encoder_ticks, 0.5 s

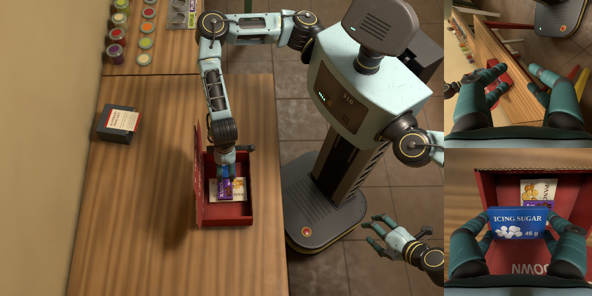R joints 101 31 -108 103 97 -76 11, 444 -88 975, -1 -1 -100, 51 86 -1, 84, tips 18 -50 132, 19 50 132, -19 51 132, -19 -50 132. L joints 57 131 -74 130 147 -75 -105, 229 333 1061, 0 -71 -71, 1 71 -71, 32, tips 18 24 131, 19 -24 131, -19 -24 131, -19 25 131. Torso joints 740. Base. Camera 728 404 2184, -23 -40 -89, -85 53 -3
3200,2400,816,3222,3150,1178,2169,84,18,-50,132,19,50,132,-19,51,132,-19,-50,132,2699,3536,1203,3527,3723,1192,850,32,18,24,131,19,-24,131,-19,-24,131,-19,25,131,740,0,0,2048

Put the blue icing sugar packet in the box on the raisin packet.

3172,2299,835,3099,3159,1179,2148,69,18,-43,132,19,38,133,-19,38,133,-19,-36,132,2699,3537,1202,3527,3724,1192,849,33,18,24,131,19,-24,131,-19,-24,131,-19,24,131,740,0,0,2048
